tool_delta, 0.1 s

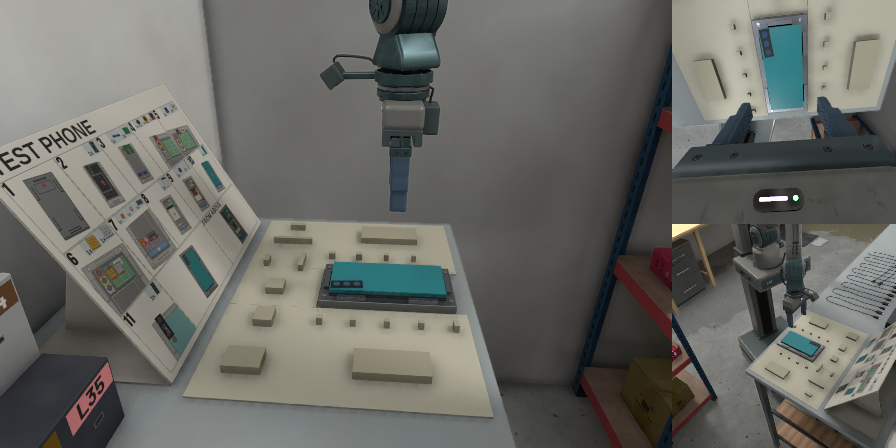R 80 226 572, 0 100 0, 10 0 99, 80. Camera 390, 0 44 90, 100 1 0

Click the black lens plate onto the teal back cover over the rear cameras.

done
